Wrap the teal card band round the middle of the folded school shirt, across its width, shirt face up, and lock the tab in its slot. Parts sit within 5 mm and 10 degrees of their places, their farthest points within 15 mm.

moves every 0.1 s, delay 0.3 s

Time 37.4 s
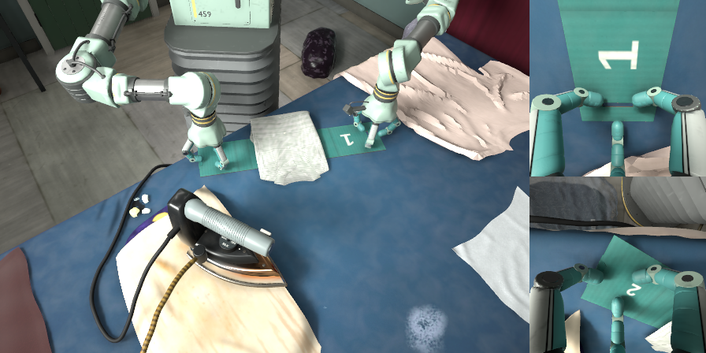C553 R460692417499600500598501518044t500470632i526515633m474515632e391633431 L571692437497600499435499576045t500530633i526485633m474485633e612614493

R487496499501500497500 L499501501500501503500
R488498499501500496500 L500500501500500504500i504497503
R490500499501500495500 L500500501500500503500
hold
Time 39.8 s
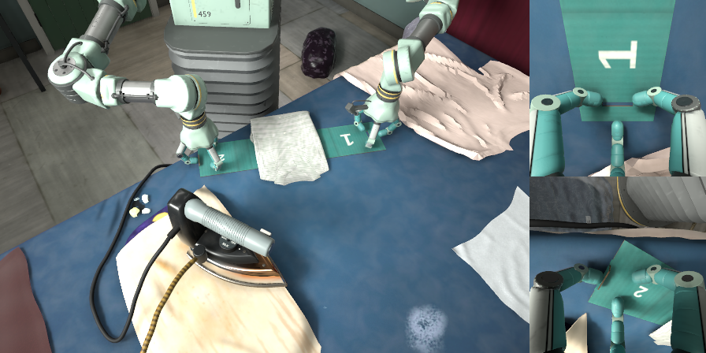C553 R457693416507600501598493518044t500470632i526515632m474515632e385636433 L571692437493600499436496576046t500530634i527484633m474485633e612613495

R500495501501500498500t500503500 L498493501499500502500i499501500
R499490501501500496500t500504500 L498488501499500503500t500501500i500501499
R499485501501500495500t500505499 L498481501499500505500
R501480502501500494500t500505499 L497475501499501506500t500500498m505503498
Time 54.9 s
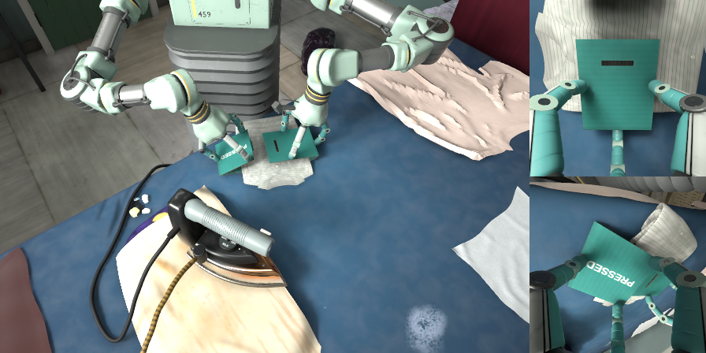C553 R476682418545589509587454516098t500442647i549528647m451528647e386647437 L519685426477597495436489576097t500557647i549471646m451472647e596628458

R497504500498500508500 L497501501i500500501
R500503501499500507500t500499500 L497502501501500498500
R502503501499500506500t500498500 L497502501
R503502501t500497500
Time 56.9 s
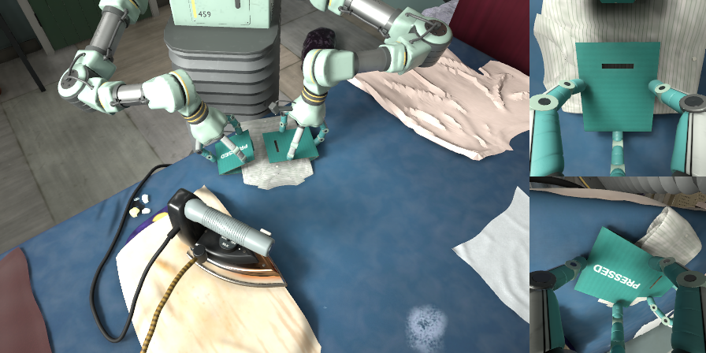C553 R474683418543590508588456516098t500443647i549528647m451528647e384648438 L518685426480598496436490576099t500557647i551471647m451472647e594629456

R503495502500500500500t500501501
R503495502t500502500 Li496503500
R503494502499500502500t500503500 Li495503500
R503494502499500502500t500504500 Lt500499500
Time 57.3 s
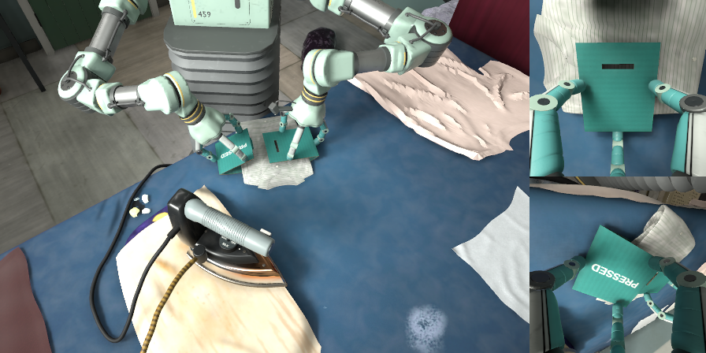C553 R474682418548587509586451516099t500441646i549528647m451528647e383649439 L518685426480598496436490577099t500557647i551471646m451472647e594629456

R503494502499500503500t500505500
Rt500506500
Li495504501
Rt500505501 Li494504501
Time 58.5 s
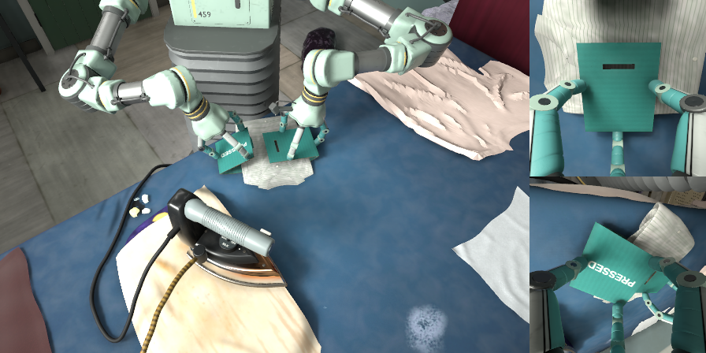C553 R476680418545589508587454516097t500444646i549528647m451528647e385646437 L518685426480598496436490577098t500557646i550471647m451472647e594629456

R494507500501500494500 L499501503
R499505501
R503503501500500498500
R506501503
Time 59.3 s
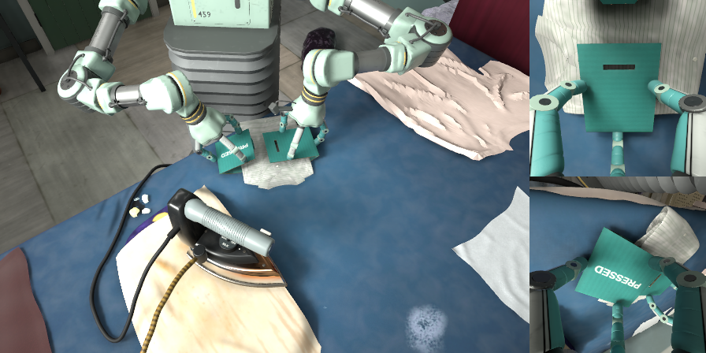C553 R474683418546589508587454516097t500443646i549528647m451528647e384648438 L518685426480598496436490577097t500556647i549471647m451472647e594629456

R505498502499500502500t500502501
Rt500503501
R502498502500499501500t500505501
hold
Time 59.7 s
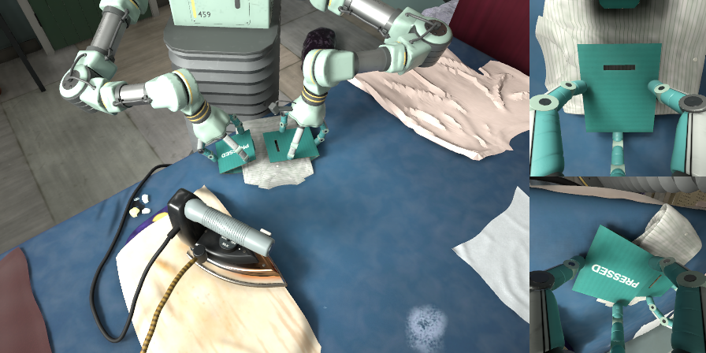C553 R475683418543590507589457516100t500440646i549528647m451528647e386647437 L518685426480598496436490577097t500556647i549471647m451472647e594629456

Rt500507500 Lt500500499
Rt500508500 Li495504500m500499499
Lt500501500
Rt500508500
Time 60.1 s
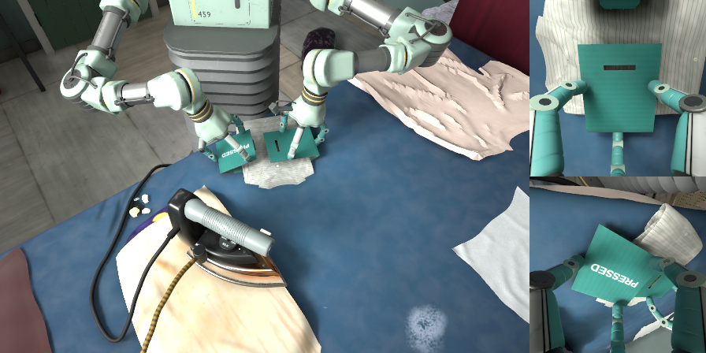C553 R476682418541591507589458517100t500439647i549528647m451528647e387646436 L518685426480598496436491577097t500556647i548472646m451472647e594629456

Li497504501m501500500
hold
Rt500507500
Li498504501
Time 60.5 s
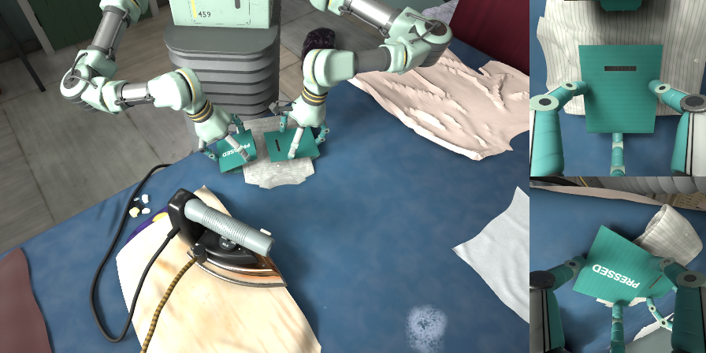C553 R476682419541591508589458517098t500442646i549528647m451528647e387646436 L518685426480598495436491576097t500557646i547472646m450471646e594629456

R502499502 L499501503
R503498503499500501500 L499501504i499503501
R504498503499500502500t500507501 Lm502501501
R504497503499500503500 L498501504
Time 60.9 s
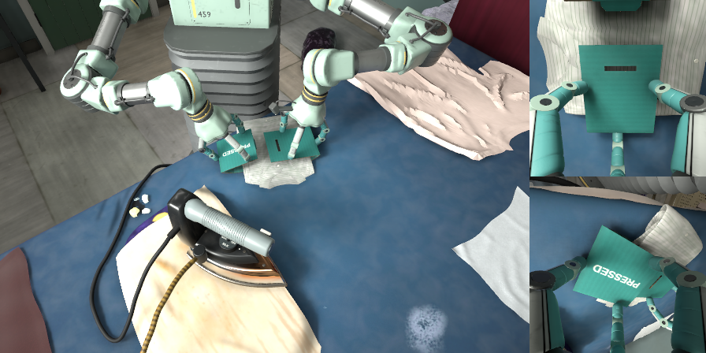C553 R476682419541591508589458517098t500443646i549528647m451528647e387646436 L518685426480598495436491576097t500557646i547472647m450471646e594628456

R505497503499500503500 Li499504500
R505497503499500504500t500508500 Li499504500
R506498503
R506498503499499503500
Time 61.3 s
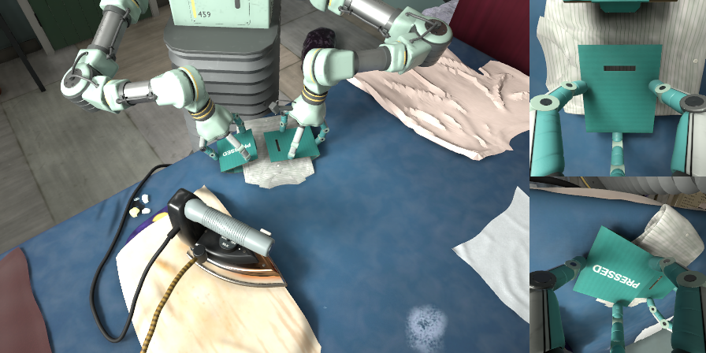C553 R476682419539592507590460517098t500442647i549528647m451528647e388644435 L518685426480598495436491576098t500557646i548471647m451471647e595628456

R506497503t500508500 L499501503t500499500i499503500
R507497502 Lm502502500
R506497502500500500500 L499501502501500500500m503502500
R505498502 Li498503501m503503500
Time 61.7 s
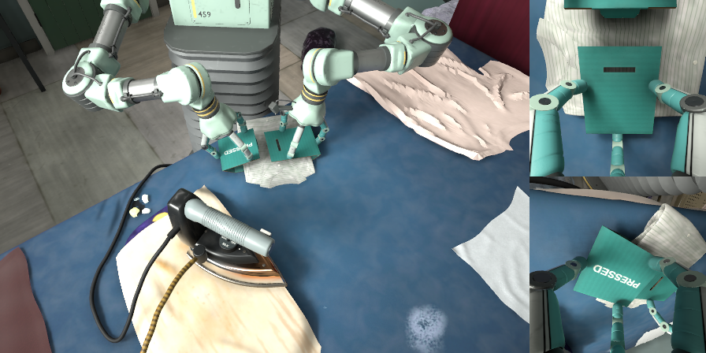C553 R477682419535594506592465517098t500443647i549528647m451528647e391642434 L518685426480598495436491576099t500557646i549472646m450471647e594628456

hold
Rt500502500 Li498502501
Rt500501500
Rt500499500 Lt500499501i497501501
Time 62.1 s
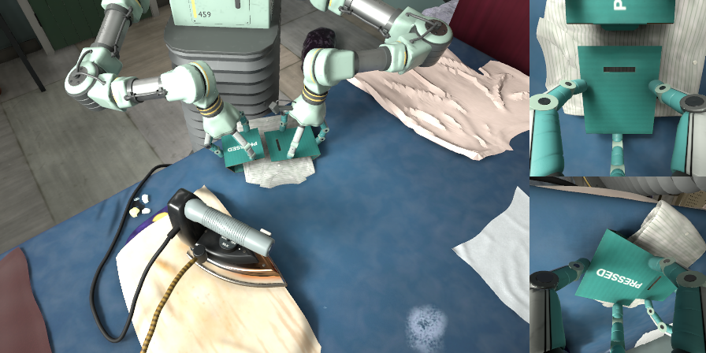C553 R479681419534594506592465517094t500448647i549528647m451528647e393641433 L518685426480598495436490576098t500557646i550473646m450471647e595628456

Rt500499500
R500498501500500499500t500498500 L498500503
R501496502501500496500t500498500 L498497503501500500500t500499500i497501500m503503500
R501494502501500493500t500498500 L497495503
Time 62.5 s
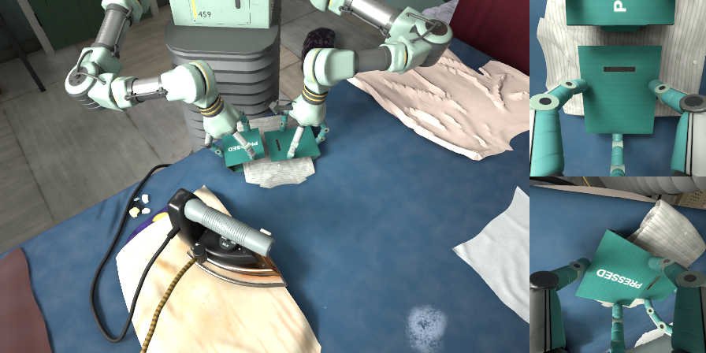C553 R479681420534594506592465517094t500448647i549528647m451528647e393642433 L518685426480598495436491576098t500557647i550473647m450471647e595629456

R501492503502500490500 L496493502i497500500
R502492502501500490500t500499500 L494493501t500501500
R503492502501500491500 L493493500501501499500
R505494502 L492495500i499500500
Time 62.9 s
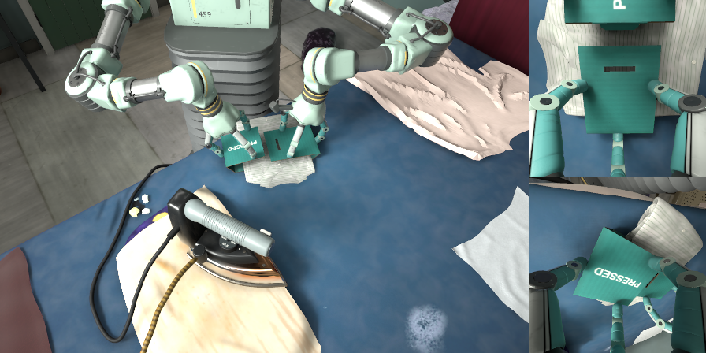C553 R480680420538592507591461517097t500444647i549528647m451528647e392643433 L518684427480598496436490576097t500556647i549473647m451472647e595628456

R506496503501500498500 L492496499i501499500m502501500
R507498503500500501500t500502500 L492498500500500500500m502500500
R507500503499500503500 L493498500
R506500503499500504500t500503499 L494499500
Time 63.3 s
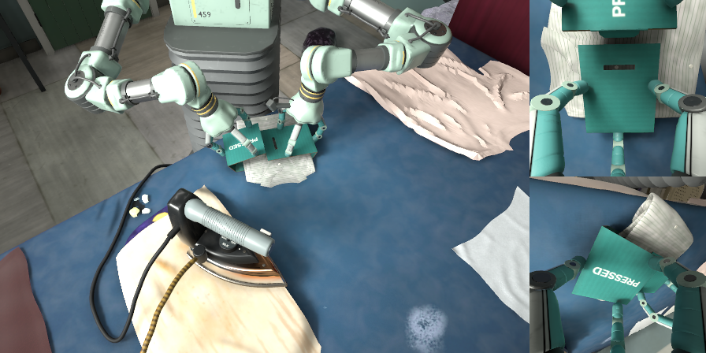C553 R481679420546589508587454516099t500441647i549528647m451528647e390646435 L516683427480598497436490577096t500557647i547472647m451473647e593628454

R504500502 Li501500500
Lm503501500
Rt500503500
hold
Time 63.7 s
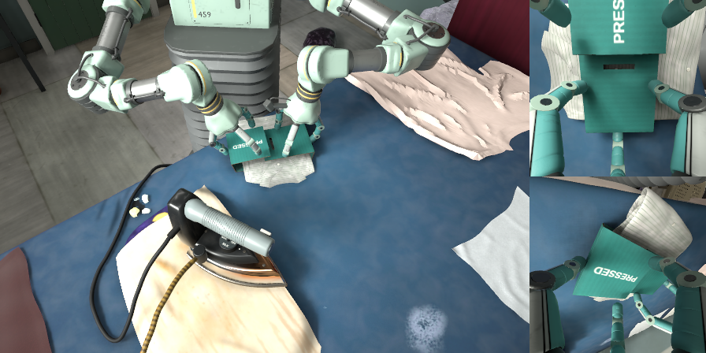C553 R483679421543590508588456517098t500442646i549528647m451528647e392645434 L514683426480598497436490576097t500557647i548472647m451472646e592628452

hold
Rt500503501
hold
hold
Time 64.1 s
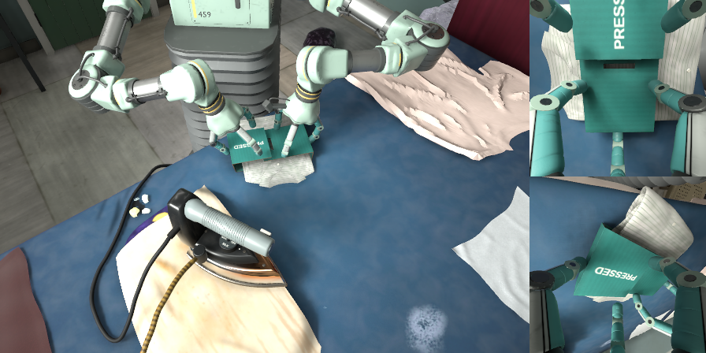C553 R483679421542590508589457517098t500443646i549528647m451528647e393644434 L514683426480598497436490576098t500557647i549472647m451472646e592628452

Lm503500500
hold
R500500502500500501500t500501500 L499499502
R502502503499499504500 L499499503499499502500
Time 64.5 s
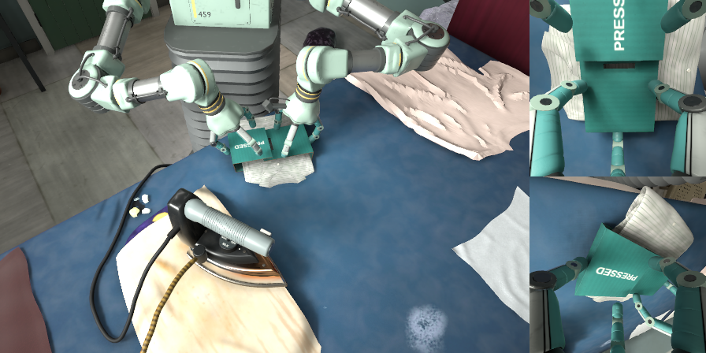C553 R483679421542590508589457517097t500444647i549528647m451528647e393644434 L514683426480598497436490576097t500557647i549472647m451472646e592628452

R502503504499499507500 L498498504499499504500
R503504503498499508500 L499497503499499506500
R502504503498500508500t500501500 L499497502499500507500
R502503502498500507500 Lm502502501
R501502502499500506500 L498498501m502503501
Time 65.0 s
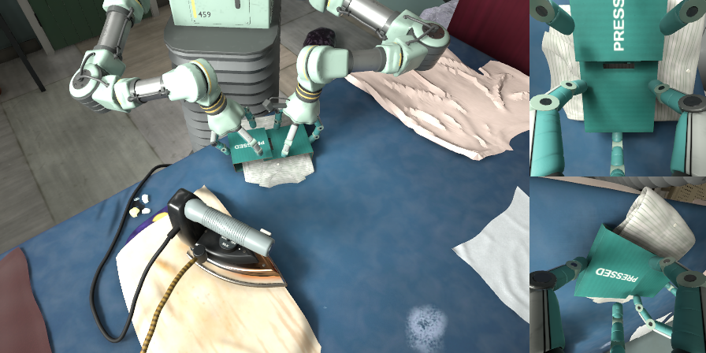C553 R484679421539592507590460517097t500444647i549528647m451528647e395643433 L514683427479598496436489576098t500557647i549472647m451471646e592629453

R501501502499500505500
R501501502499500504500
R502500502499500504500 L498499501500500501500m502503500
R502500501499500504500 L498498501499500502500m502504500
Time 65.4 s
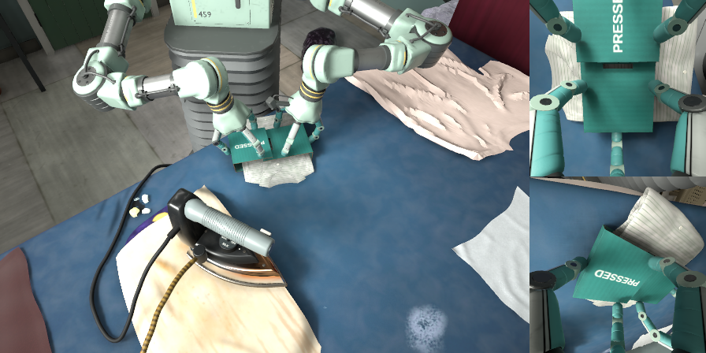C553 R484681421532594506593467518097t500443647i549528647m451528647e398640431 L514682427474596495437486576098t500557647i549472647m451470646e594629456

R501500501499500504500 L499497502499500503500
L499497502499500504500
R500500501
R500499501500500501500 L499498501
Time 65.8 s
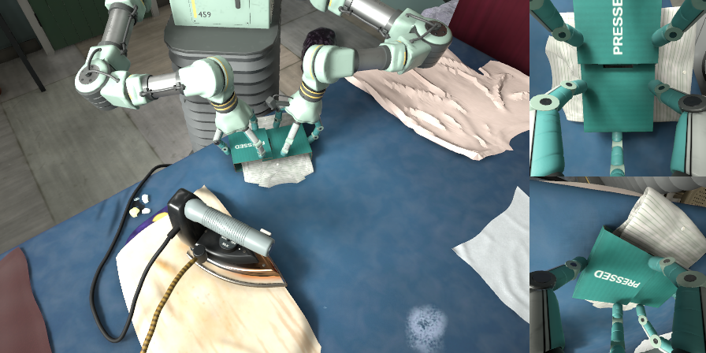C553 R485681421527596505594472519098t500443647i549528647m451528647e401638430 L514682427473596495437486576098t500557647i549472647m451471647e594629456

Lm503502500
hold
hold
R501500502499499502500 L500499502500499501500m504502500
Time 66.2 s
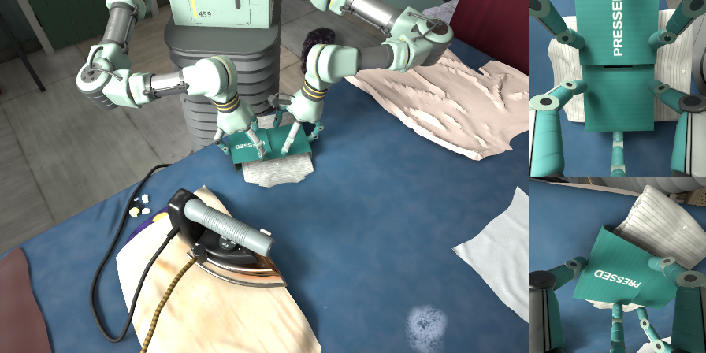C553 R485682421525597504595475519098t500443647i549528647m451528647e402637430 L514682427470595495437484576098t500557647i549472647m450472647e596629458

R502501503499499505500 L501499503499498502500
R503503503498499507500 L501498504499498503500
R503503503498499508500 L501498503
R502504502i500499500m500501500
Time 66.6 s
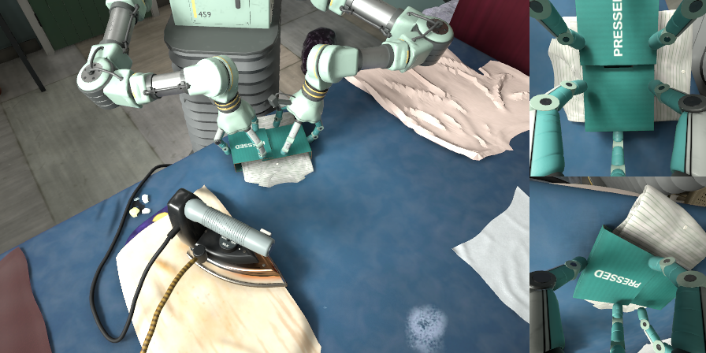C553 R485682421524597505595476519098t500443647i549529647m451528647e403637429 L514681427469595495437484576098t500557647i549472647m450472647e596629458

R501504502499500505500i500499500 L499498501500500501500
Ri500499500 L499499501
hold
Rm501500500 Lm501502501
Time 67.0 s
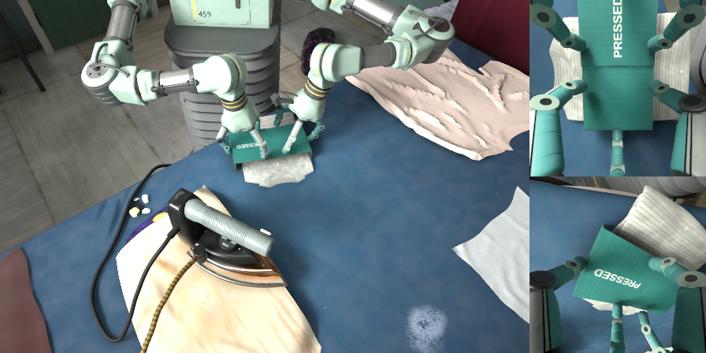C553 R486682422517598503596482520099t500443647i549529646m450528647e406634428 L514681428467594493436483575097t500557647i549472647m452472646e597629460

hold
Rt500502501
Ri499498501
R499502502500499500500m502499500 Lm501501500
R497500501501500495500t500502500
R494497501502500490500 L500498501
R492495500502500485500 L501498501500500501500
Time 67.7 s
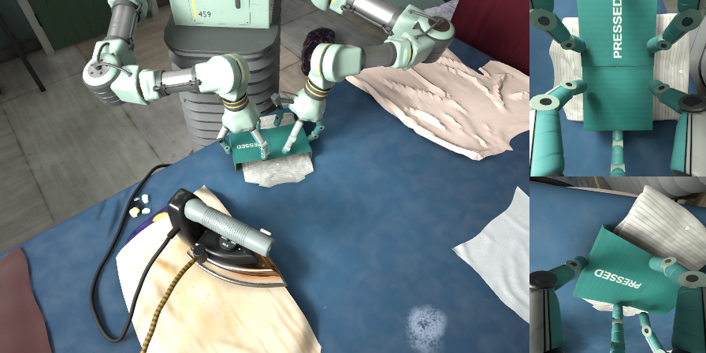C553 R486682422516599503597484520099t500443647i549529646m450529646e408633428 L514681428467594494437483575097t500557647i549472647m451472647e597629460

R490493500502500483500t500500499i502499501m499500500 L503497502499500502500t500502500i502499500m498500500
R491491500501500490500i502501500m498501500 L504495502500500499500m498499499
R492489500500500499500t500496500i504503500m496502500 L506491503501500495500t500504499i504498499m496497499
R491484499499500507500t500496500 L508484503502500492500
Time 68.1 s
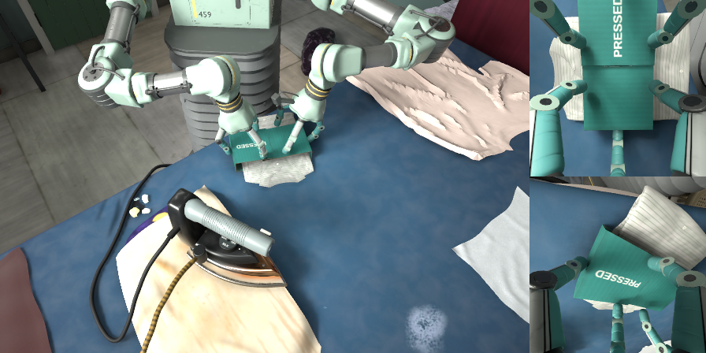C553 R485682422525597505595475520097t500443647i549528647m451528646e403636429 L515681428466594494437482575097t500557647i549472647m451472647e598629461

R488478498498500509500t500496500m497502500 L511478504502500491500t500503500i503498500m497497500
R484472498499500508500t500496500i503502500m496502500 L514472504502500490500t500503500i503498500m496498500
R482468498 L515470505502500490500
R485473499m498501500 L511476504m498499500
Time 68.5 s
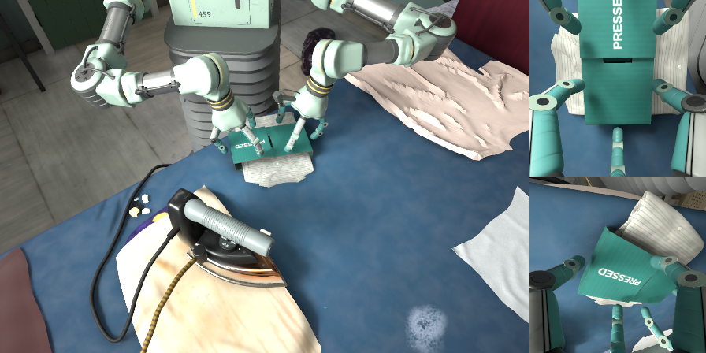C553 R483678421527596505594472519105t500440647i553530647m448530646e399637430 L517679428470595494436484575105t500561646i553470646m448470646e598628461

hold
R495492500
hold
L500498501
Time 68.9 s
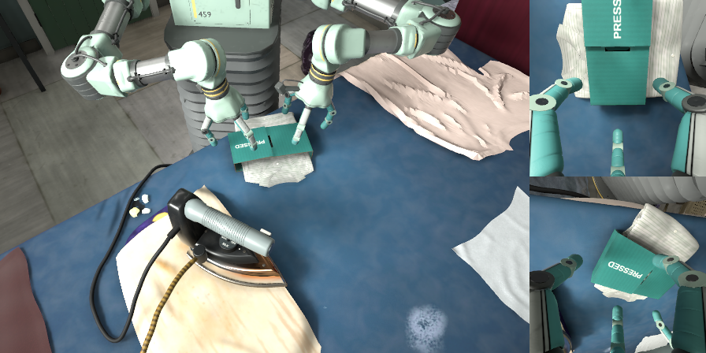C553 R478670420522597505595477520111t500437647i555531647m445532647e398629428 L521671429479598496435489575111t500563646i555468646m445468646e597622459

hold
R499500502t500502500i498499500m502499500 L498499501t500498500i499500500m501500500
R502507503500500499500t500505500i496498500m505497500 L495506501499500503500t500495501i494503501m506503501
R506516504500500498500t500504500i498499500m503498500 L491513500499500505500t500496500i497502500m503502500
R509524504500500496500t500501500m502499500 L489521499498500507500t500498500i497502500m503502500
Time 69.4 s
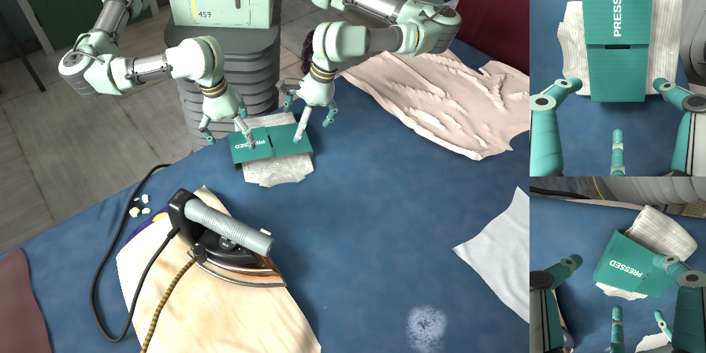C553 R477669420522597505595478520111t500437647i555531647m445532647e397627428 L522670429480598496435489575111t500563646i555468646m445468646e598621458

R511527504500500495500t500503500i496498500m505497500 L488524499498500507500t500497500i496503500m504502500
R510524503501500495500t500502500i497498500m503499500 L489523499498500506500t500498500i498501500m502501500
R509519503501500495500t500501500i498499500m502499500 L490519500499500505500t500501500
R509512503501500495500t500504500i494497500m506496500 L491513500499500505500t500497500i494503500m506504500
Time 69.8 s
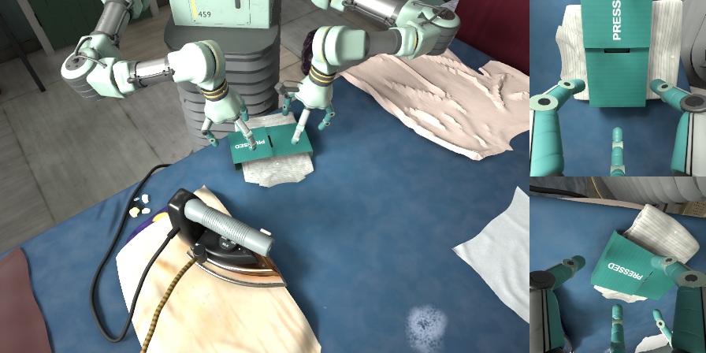C553 R479673421523597505595476520104t500440647i553530647m448530647e397630429 L520673429476597496435487575103t500559647i551470647m448470647e598623459

R509507503t500499500i499500500m502499500 L491508500499500504500t500499500i500500499m501500500
R509504503500500500500t500504500i494497500m505497500 L492503499t500496500i496502500m504502500
R509503503499500504500t500499500i502501500m497502500 L493501499t500501500i503499500m497499500
R507502503498500506500 L494500500500500500500t500501500
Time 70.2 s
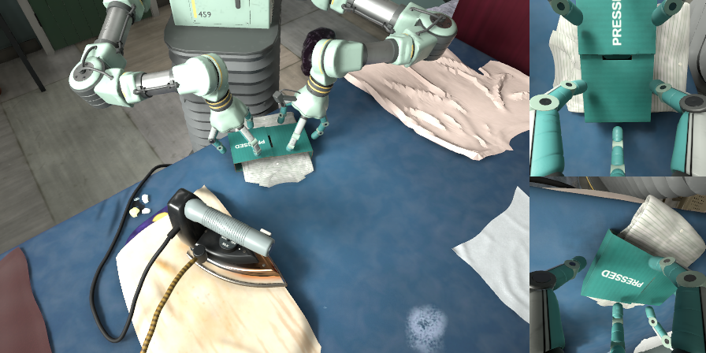C553 R482680421528596506594471519097t500443647i549528647m452528646e398637430 L517680428470595495436484575097t500558647i548472647m452472647e598628461

R505501502498500506500 Lm497499500
R503501502m498501500 L497499501i501499500m499499500
Rt500501500
Rt500502500
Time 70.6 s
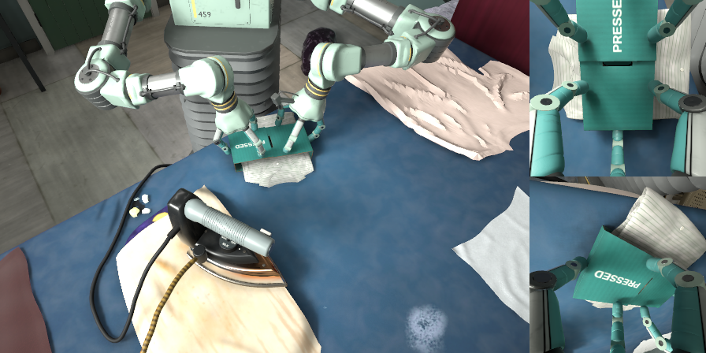C553 R485681422527596506594473520095t500442647i548528647m453527647e401638430 L515681428468595494437484575096t500556647i548473647m451472647e597629460

Ri502501499
Lm501500500
Rt500503500
Ri500500501 Lm502501500
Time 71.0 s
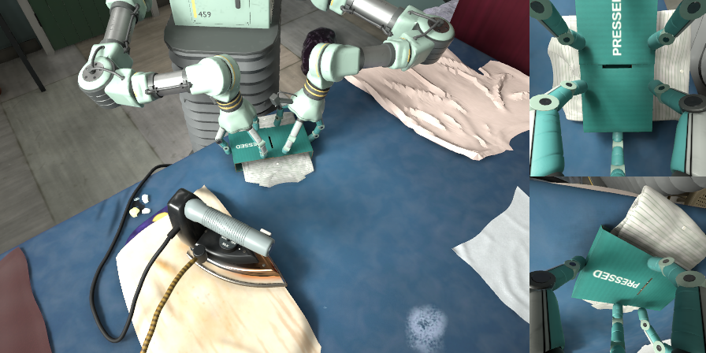C553 R486682422523597505595476520098t500442647i549528647m451528647e403636429 L514681428468595494436483575098t500557647i549472647m449471647e597629460

Rt500503500i499500500
R500499501500500500500t500503500
hold
Rt500504500 L497498501500500499500m503501500
R500500501500500501500
L496498500500500498500m503502500
Lm504503500
R500500502500500501500 Lm505503500
Rt500504500m499500500
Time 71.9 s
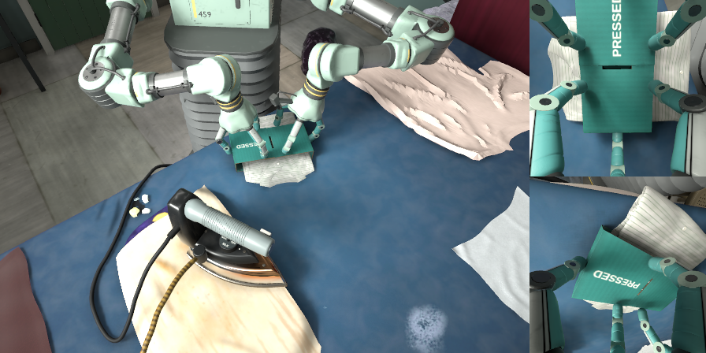C553 R486682422523597504595477520098t500442646i549529646m451528647e404636429 L514681428469595494436484575099t500557647i549472647m449470647e596629459

Ri500499501 L498499501m506504500
Lm507504500
hold
R499499501500500499500 Lm507504500
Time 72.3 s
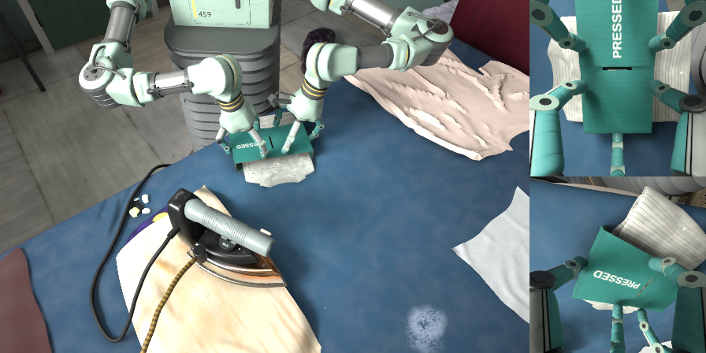C553 R486682422522597504595478520098t500443646i549529646m451529646e404636429 L514681428470595494436484575099t500557647i549472647m448470646e596629458

R499498501500500496500t500504500i501499500 Lm508504500
R497496501501500493500 Lm508505500
R496495501501500491500t500505500
R496494500502500490500
R497495501501500492500t500505501i500501500 Lm508505501
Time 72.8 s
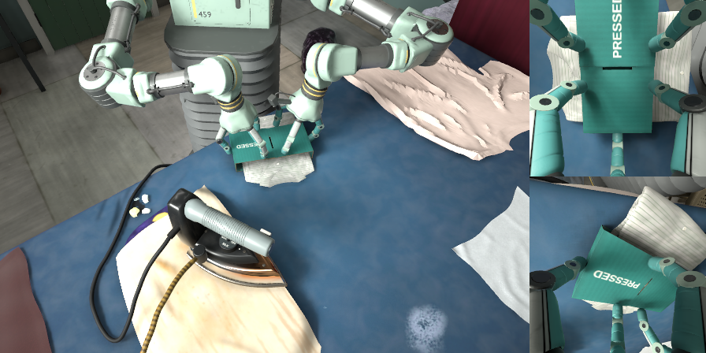C553 R486682422523597505595477520098t500443646i549528647m451528647e404636429 L514681428470595494436484575099t500557647i549472647m449470646e596629458

hold
hold
hold
hold
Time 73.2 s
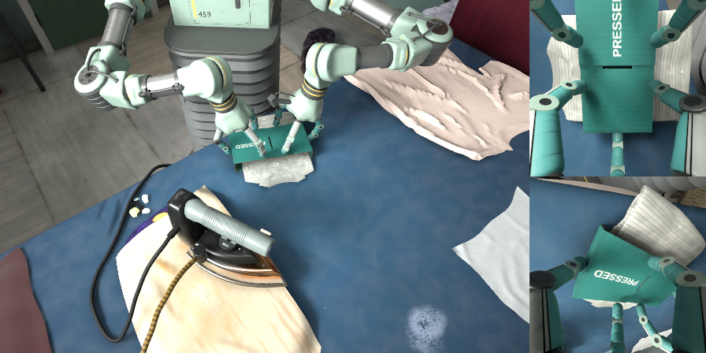C553 R485681422530595506593470519098t500443646i550528647m451528647e399639431 L514681428470595494436485575098t500557647i549472647m450471646e596629458

R502499502500500501500t500506500
R503500502500500503500 L497498501
R505501502499499505500 L496498500
R505501502499499505500 L496498500500500500500m506503500
R504500502499500504500
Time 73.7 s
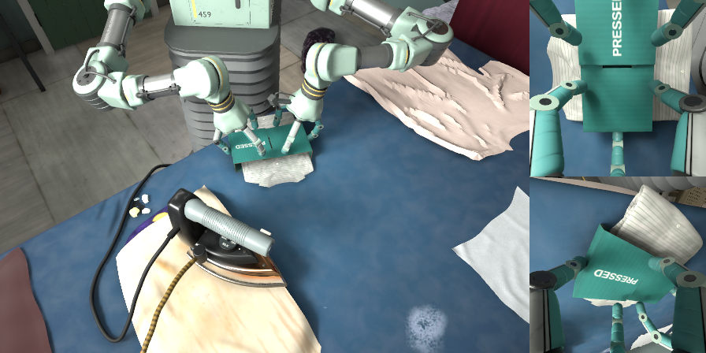C553 R485680422532594506592467519098t500442647i549528647m451528647e398640431 L514681428470595494436485575097t500557647i549472647m451472647e596629458

R502500502t500505499
L498499501
hold
Rt500503500 Lm504502500
